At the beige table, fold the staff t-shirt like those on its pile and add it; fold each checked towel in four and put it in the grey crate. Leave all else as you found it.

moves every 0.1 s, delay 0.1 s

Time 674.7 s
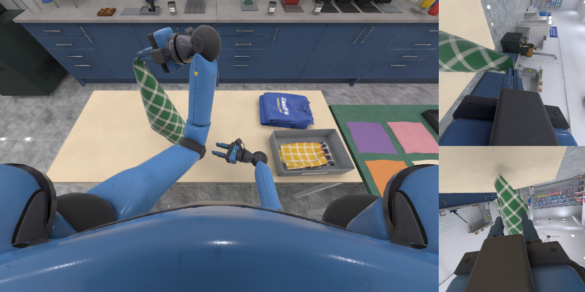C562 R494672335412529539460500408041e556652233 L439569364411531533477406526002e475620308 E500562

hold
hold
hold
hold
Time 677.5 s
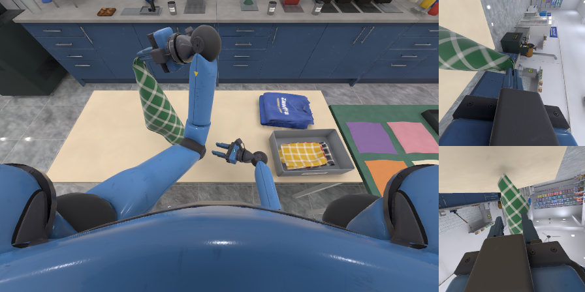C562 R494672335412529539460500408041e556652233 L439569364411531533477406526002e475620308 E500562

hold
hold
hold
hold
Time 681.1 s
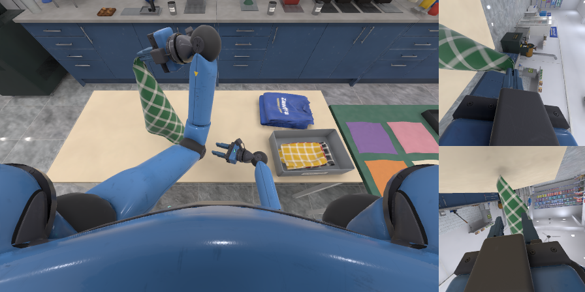C562 R494672335412529539460500408041e556652233 L439569364411531533477406526002e475620308 E500562

hold
hold
hold
hold
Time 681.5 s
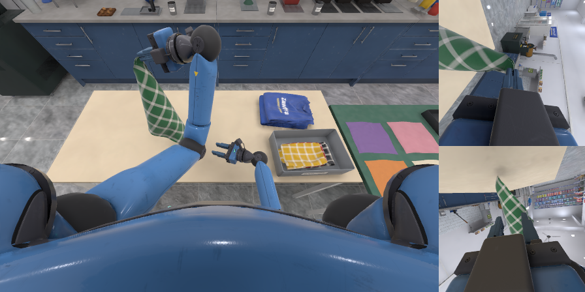C562 R494672335412529539460500408041e556652233 L439569364411531533477406526002e475620308 E500562

hold
hold
hold
hold
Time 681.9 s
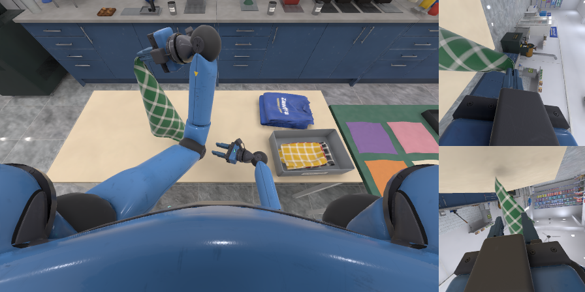C562 R494672335412529539460500408041e556652233 L439569364411531533477406526002e475620308 E500562

hold
hold
hold
hold
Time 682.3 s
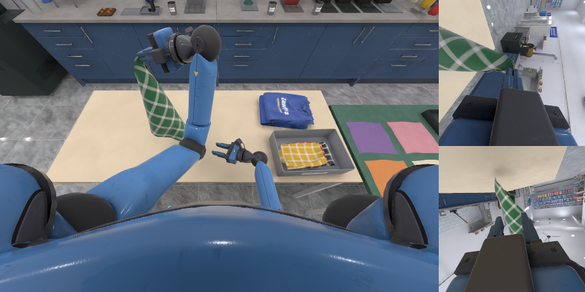C562 R494672335412529539460500408041e556652233 L439569364411531533477406526002e475620308 E500562

hold
hold
hold
hold
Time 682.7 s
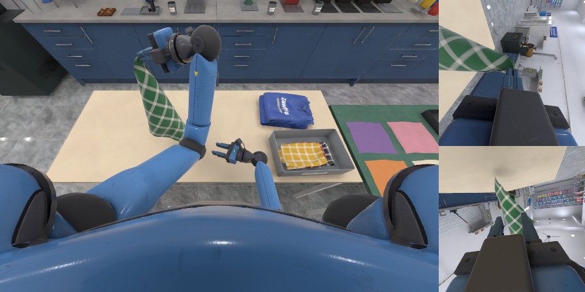C562 R494672335412529539460500408041e556652233 L439569364411531533477406526002e475620308 E500562

hold
hold
hold
hold
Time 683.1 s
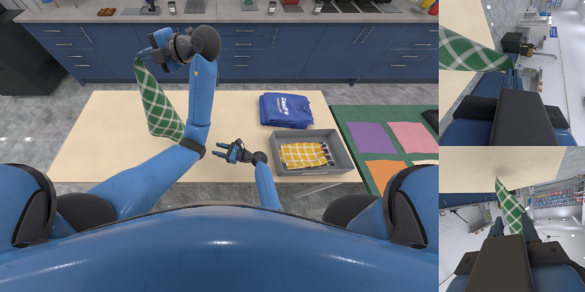C562 R494672335412529539460500408041e556652233 L439569364411531533477406526002e475620308 E500562

hold
hold
hold
L501499501497500501500
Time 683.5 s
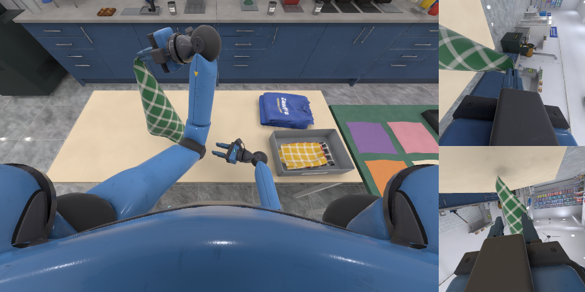C562 R494672335412529539460500408041e556652233 L439569364411531533477406526002e475620308 E500562

L501499503494501502500
L502499505491502503500
L503499506489502504500
L503499506488502504500
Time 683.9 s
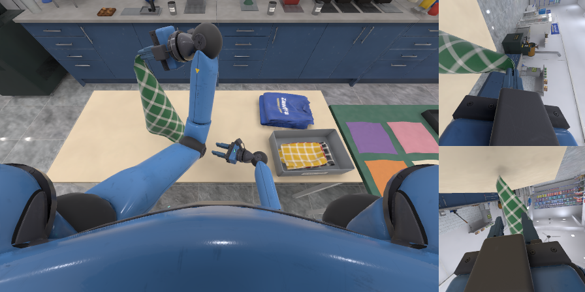C562 R494672335412529539460500408041e556652233 L440569366410531531482409537002e476619309 E500562

L503499506487502504500
L503499506488503504500
L503499506488503504500
L504499506487502504500
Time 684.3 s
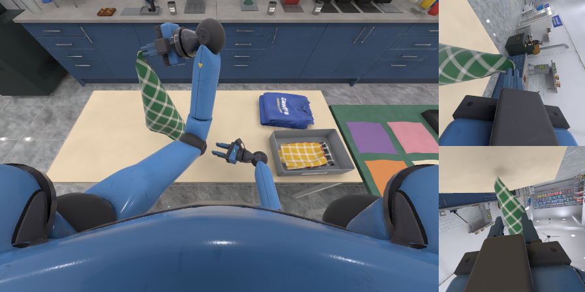C562 R494672335412529539460500409041e556652233 L442569368409531528489417554002e476617310 E500562

L504499506487502504500
L503499506488503504500
L503499506488503504500
L503499506488502504500
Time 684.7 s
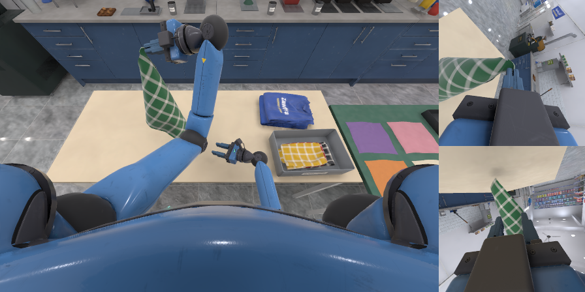C562 R494672335412529539460500409041e556652233 L443568371408530526496429570002e477614312 E500562

L503499506488502504500
L503498506487502504500
L503498506487502504500
L503499506488503503500
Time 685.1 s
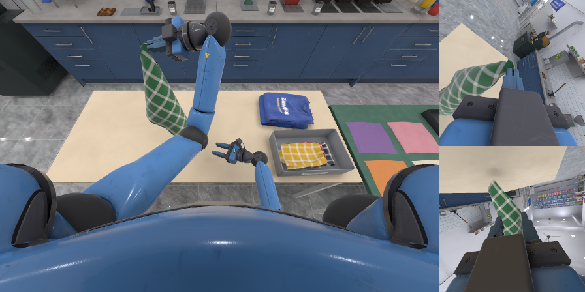C562 R494672335412529539460500409041e556652233 L445568374407529522502444583002e478612314 E500562

L503499506488503503500
L503499506487502503500
L503499506487502503500
L503499506487502502500
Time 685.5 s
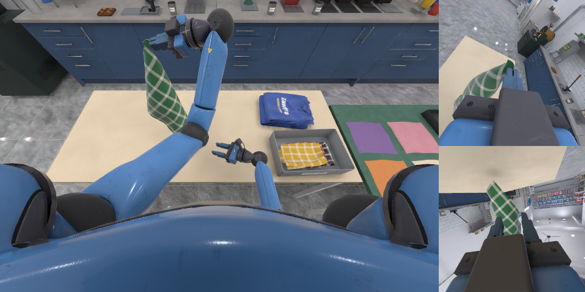C562 R494672335412529539460500409041e556652233 L446568377406529520508461592002e478609315 E500562

L503498506487502502500
L503498506487502503500
L503499506487502503500
L504499506488502503500
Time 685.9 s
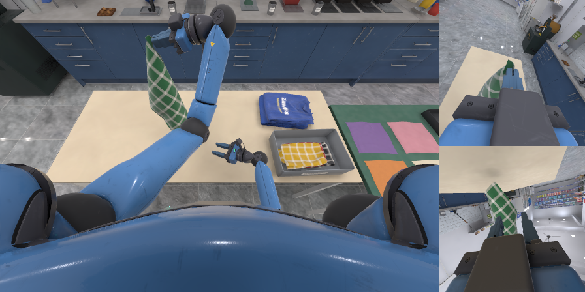C562 R494672335412529539460500409041e556652233 L447567380406529517512481598002e479606317 E500562

L504499506488503503500
L503499506487503503500
L503498506487502502500
L502498504490501502500
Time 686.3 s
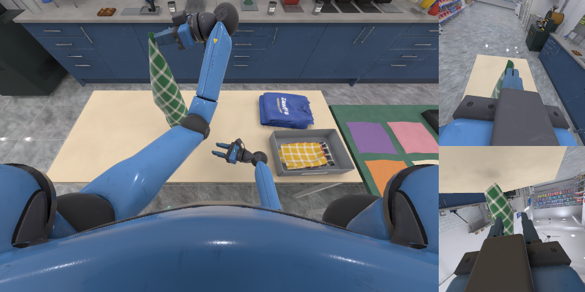C562 R494672335412529539460500408041e556652233 L449567383405528515516501599002e480603318 E500562

L501499503493501502500
hold
hold
hold
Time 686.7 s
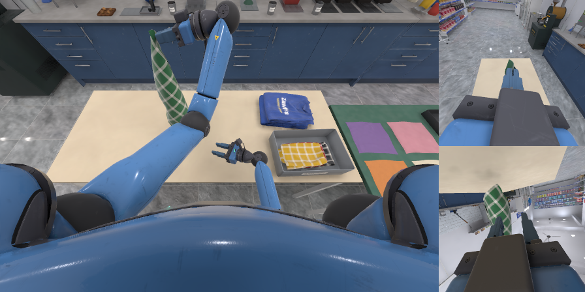C562 R494672335412529539460500408041e556652233 L449566384405527513516510598002e480601319 E500562

hold
L501500500
hold
hold
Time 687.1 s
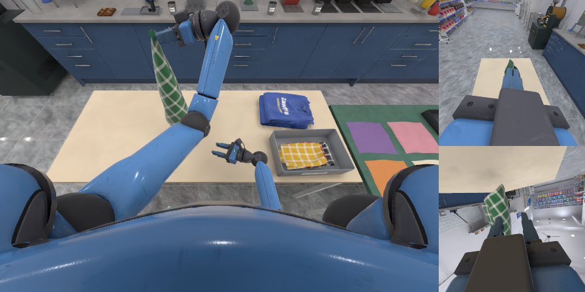C562 R494672335412529539460500408041e556652233 L450567384405527513516510598002e480601319 E500562

hold
hold
hold
hold
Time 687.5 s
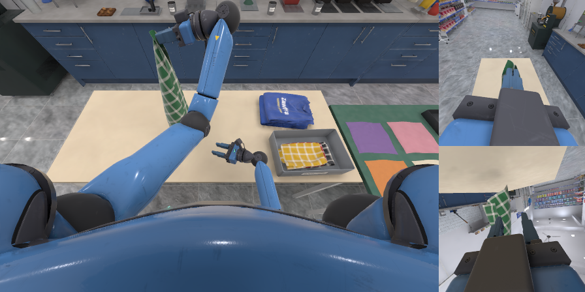C562 R494672335412529539460500408041e556652233 L450567384405527513516510598002e480601319 E500562

hold
hold
hold
hold
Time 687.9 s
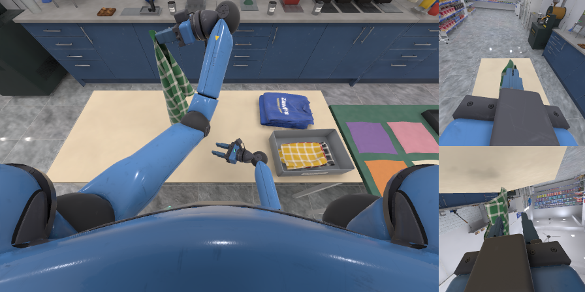C562 R494672335412529539460500408041e556652233 L450567384405527513516510598002e480601319 E500562

hold
hold
hold
hold
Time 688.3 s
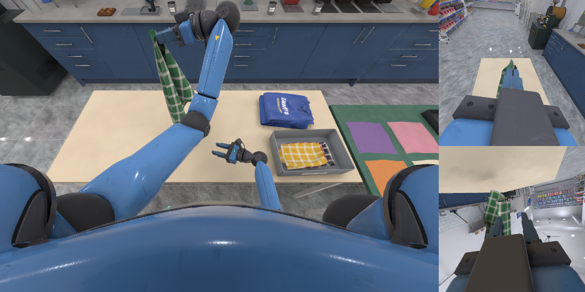C562 R494672335412529539460500408041e556652233 L450567384405527513516510598002e480601319 E500562

hold
hold
hold
hold
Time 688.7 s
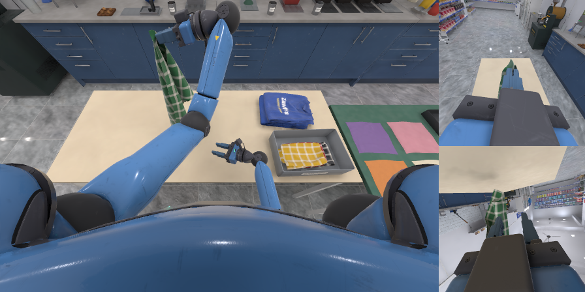C562 R494672335412529539460500408041e556652233 L450567384405527513516510598002e480601319 E500562

hold
hold
hold
hold
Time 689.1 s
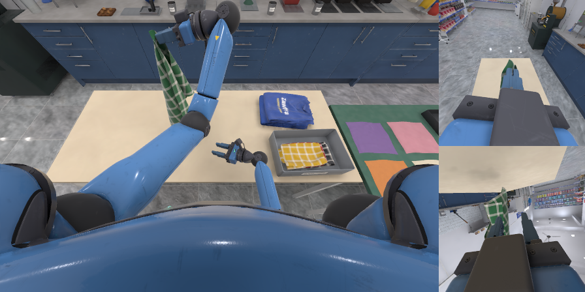C562 R494672335412529539460500408041e556652233 L450567384405527513516510598002e480601319 E500562

hold
hold
hold
hold
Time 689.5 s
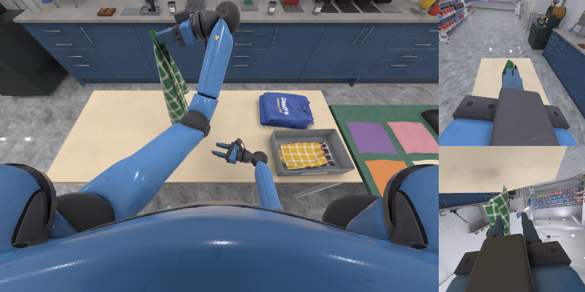C562 R494672335412529539460500408041e556652233 L450567384405527513516510598002e480601319 E500562

hold
hold
hold
hold
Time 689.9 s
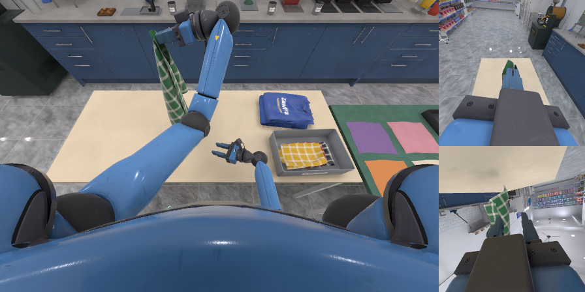C562 R494672335412529539460500408041e556652233 L450567384405527513516510598002e480601319 E500562

hold
hold
hold
hold
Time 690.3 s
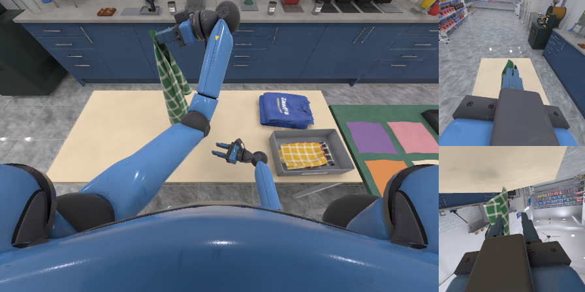C562 R494672335412529539460500408041e556652233 L450567384405527513516510598002e480601319 E500562

hold
hold
hold
hold
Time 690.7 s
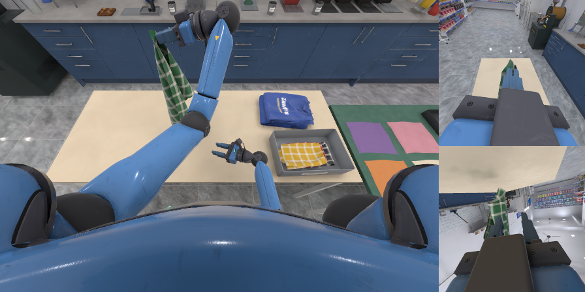C562 R494672335412529539460500408041e556652233 L450567384405527513516510598002e480601319 E500562

hold
hold
hold
hold
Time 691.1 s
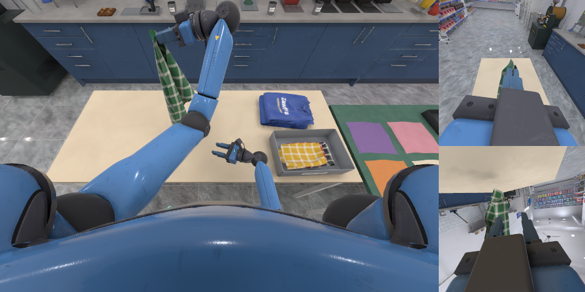C562 R494672335412529539460500408041e556652233 L450567384405527513516510598002e480601319 E500562

hold
hold
hold
hold
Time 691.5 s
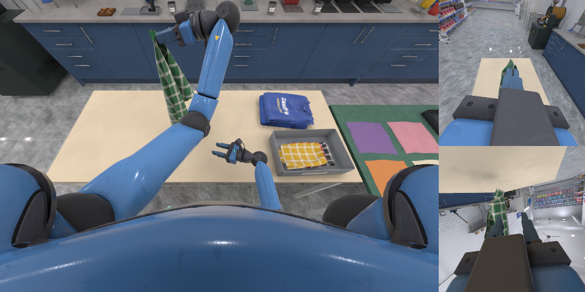C562 R494672335412529539460500408041e556652233 L450567384405527513516510598002e480601319 E500562

hold
hold
hold
hold
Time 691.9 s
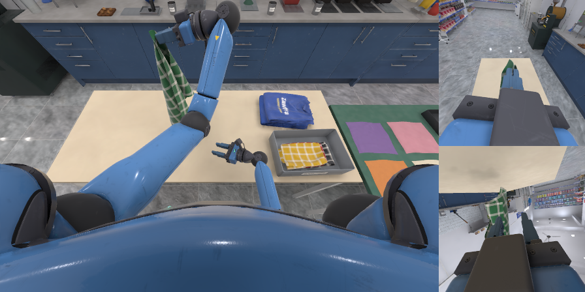C562 R494672335412529539460500408041e556652233 L450567384405527513516510598002e480601319 E500562

hold
hold
hold
hold
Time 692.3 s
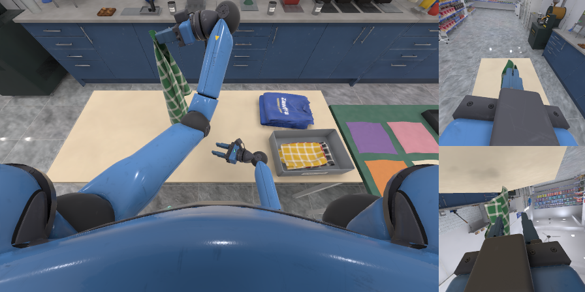C562 R494672335412529539460500408041e556652233 L450567384405527513516510598002e480601319 E500562

hold
hold
hold
hold
